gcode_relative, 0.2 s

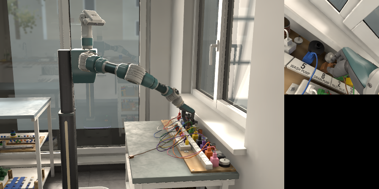R 692 -212 877, 5 0 -100, 100 -4 5, 3, tips 15 34 124, 17 59 126, 6 45 63, -10 43 56, -22 41 51. Base. Camera 183 -1980 1434, 11 97 -20, 99 -12 1

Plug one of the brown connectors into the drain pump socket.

G91 G1 X-0.3 Y0.4 Z-0.3 A0.0 B0.0 C0.0 S0.0
